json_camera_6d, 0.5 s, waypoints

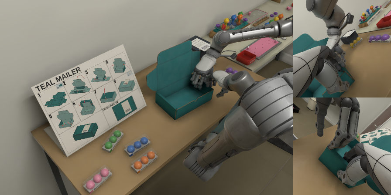R 262 -58 1359, -10 76 64, -68 42 -60, 5, tips 18 44 131, 25 66 135, 6 64 133, -11 61 130. L 313 -37 1269, -11 53 84, 33 82 -48, 44, tips 14 -21 134, 25 -81 135, 7 -81 135, -11 -81 131. Base. Camera 916, 0 -73 -68
{"right": {"position": [0.262, -0.058, 1.359], "rotation": [0.724, 0.498, -0.477, -0.682, 0.416, -0.601], "gripper": 0.005, "thumb": [0.018, 0.044, 0.131], "index": [0.025, 0.066, 0.135], "middle": [0.006, 0.064, 0.133], "ring": [-0.011, 0.061, 0.130]}, "left": {"position": [0.313, -0.037, 1.269], "rotation": [0.939, -0.224, 0.261, 0.327, 0.816, -0.477], "gripper": 0.044, "thumb": [0.014, -0.021, 0.134], "index": [0.025, -0.081, 0.135], "middle": [0.007, -0.081, 0.135], "ring": [-0.011, -0.081, 0.131]}, "base": [0.000, 0.000, 0.000]}

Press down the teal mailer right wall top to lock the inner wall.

{"right": {"position": [0.262, -0.050, 1.365], "rotation": [0.724, 0.496, -0.479, -0.682, 0.416, -0.601], "gripper": 0.000, "thumb": [0.020, 0.070, 0.118], "index": [0.022, 0.046, 0.127], "middle": [0.006, 0.056, 0.130], "ring": [-0.011, 0.058, 0.129]}, "left": {"position": [0.313, -0.025, 1.282], "rotation": [0.939, -0.225, 0.260, 0.327, 0.816, -0.477], "gripper": 0.043, "thumb": [0.014, -0.021, 0.134], "index": [0.025, -0.081, 0.135], "middle": [0.007, -0.080, 0.135], "ring": [-0.011, -0.080, 0.131]}, "base": [0.000, 0.000, 0.000]}
